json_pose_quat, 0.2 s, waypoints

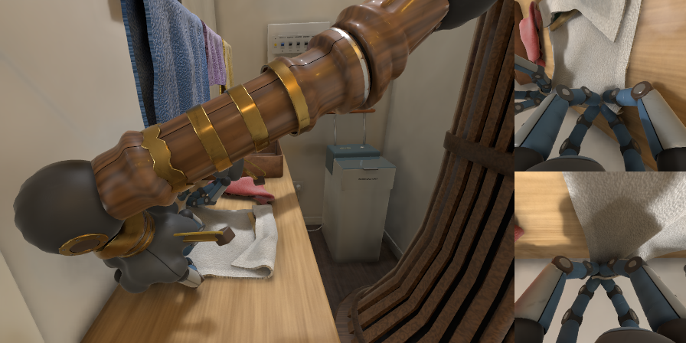R 722 73 923, 66 0 -75, 53 71 47, 9, tips 0 -16 176, 13 -3 174, -1 13 174, -12 1 174. L 696 245 886, -2 -67 -74, -72 52 -46, 13, tips 0 19 173, 13 0 171, 0 -14 171, -15 0 172. Base. Camera 534 632 1202, 3 -93 -36, -100 -2 -3
{"right": {"position": [0.722, 0.073, 0.923], "rotation": [0.327, 0.358, 0.864, 0.136], "gripper": 0.009, "thumb": [0.000, -0.016, 0.176], "index": [0.013, -0.003, 0.174], "middle": [-0.001, 0.013, 0.174], "ring": [-0.012, 0.001, 0.174]}, "left": {"position": [0.696, 0.245, 0.886], "rotation": [0.147, 0.363, -0.860, 0.327], "gripper": 0.013, "thumb": [0.000, 0.019, 0.173], "index": [0.013, 0.000, 0.171], "middle": [0.000, -0.014, 0.171], "ring": [-0.015, 0.000, 0.172]}, "base": [0.000, 0.000, 0.000]}

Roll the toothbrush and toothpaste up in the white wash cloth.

{"right": {"gripper": 0.000, "thumb": [0.000, -0.010, 0.172], "index": [0.007, 0.000, 0.170], "middle": [0.000, 0.005, 0.170], "ring": [-0.006, 0.000, 0.170]}, "left": {"position": [0.694, 0.246, 0.884], "gripper": 0.010, "thumb": [0.000, 0.018, 0.173], "index": [0.011, 0.000, 0.171], "middle": [0.000, -0.012, 0.171], "ring": [-0.012, 0.000, 0.171]}}
